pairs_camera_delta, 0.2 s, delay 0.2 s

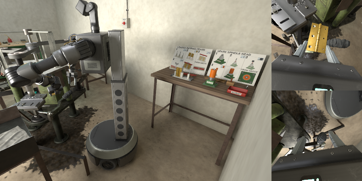R -656 -74 1430, -7 96 27, 89 19 -42, 78. L -732 29 1252, -46 45 77, 73 -30 61, 61. Base. Camera 1330, 0 -90 -44

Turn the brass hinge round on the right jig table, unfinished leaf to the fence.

R: position x=+4 y=-3 z=+29 rotation rx=+3.1 ry=+6.3 rz=+2.5 | L: position x=-42 y=+13 z=+28 rotation rx=+0.1 ry=-17.0 rz=-8.5 grip=-5 | base forward=+0 left=+0 turn_left=+0.0
